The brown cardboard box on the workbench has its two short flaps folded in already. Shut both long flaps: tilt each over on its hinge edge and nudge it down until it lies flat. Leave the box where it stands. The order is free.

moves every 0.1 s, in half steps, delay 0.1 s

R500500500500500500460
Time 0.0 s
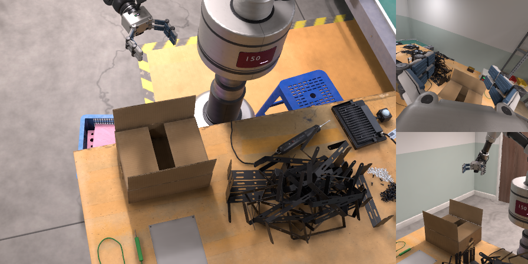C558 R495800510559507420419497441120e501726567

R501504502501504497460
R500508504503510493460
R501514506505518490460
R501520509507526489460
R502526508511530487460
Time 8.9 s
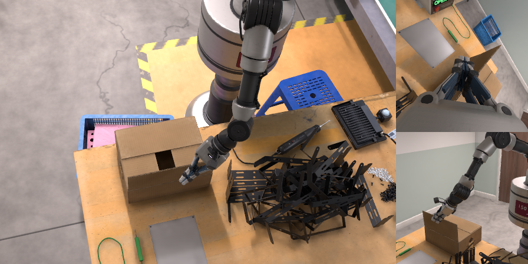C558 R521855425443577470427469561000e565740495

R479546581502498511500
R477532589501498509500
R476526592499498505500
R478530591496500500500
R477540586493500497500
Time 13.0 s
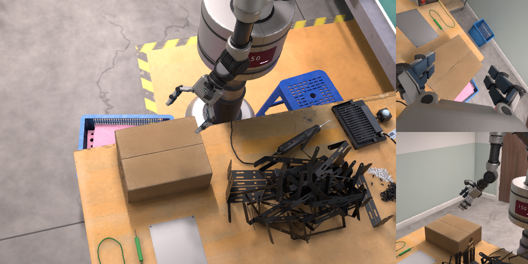C558 R517839471442571459425475562120e559713514

hold
hold
hold
hold
hold
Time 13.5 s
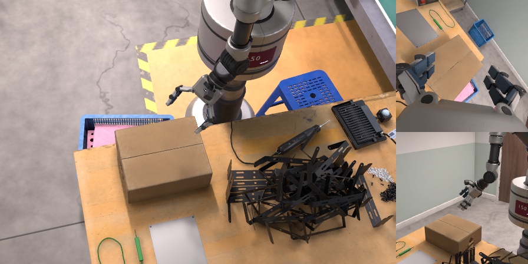C558 R517839471442571459425475562120e559713514

hold
hold
hold
hold
hold
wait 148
done
